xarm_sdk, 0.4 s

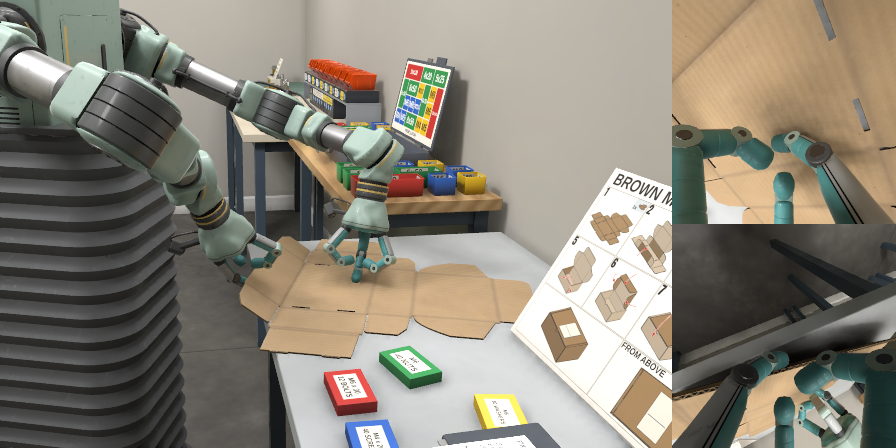R 397 -41 35, 30 43 -85, 31 80 51, 11, tips 0 -3 148, 17 10 108, -16 10 108. L 568 65 10, -12 -26 -96, -3 97 -25, 14, tips 0 -6 142, 17 -10 109, -16 -9 108. Base. Camera 703 -1127 478, -14 95 -29, 99 15 2
right.set_servo_cartesian([397.2, -40.9, 34.7, 148.9, 6.2, 155.4])
right.set_gripper_position(68)
right.move_thumb(0.0, -2.8, 148.0)
right.move_index(16.9, 9.7, 108.1)
right.move_middle(-16.2, 9.7, 107.9)
left.set_servo_cartesian([568.1, 65.3, 9.8, -165.2, -7.0, 179.9])
left.set_gripper_position(82)
left.move_thumb(0.0, -6.5, 141.6)
left.move_index(16.7, -9.7, 108.5)
left.move_middle(-16.2, -9.4, 108.2)
base.move(0.0, 0.0, 0.0)

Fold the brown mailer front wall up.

right.set_servo_cartesian([438.6, -27.0, 67.3, 145.4, 14.0, 166.2])
right.set_gripper_position(71)
right.move_thumb(0.0, 3.3, 145.0)
right.move_index(16.9, 9.8, 108.0)
right.move_middle(-16.3, 9.8, 107.8)
left.set_servo_cartesian([562.2, 68.0, -10.9, -166.9, -8.2, 180.0])
left.set_gripper_position(199)
left.move_thumb(0.0, 36.1, 157.2)
left.move_index(17.0, -9.9, 108.9)
left.move_middle(-16.3, -9.5, 108.1)
base.move(0.1, 0.1, 0.0)
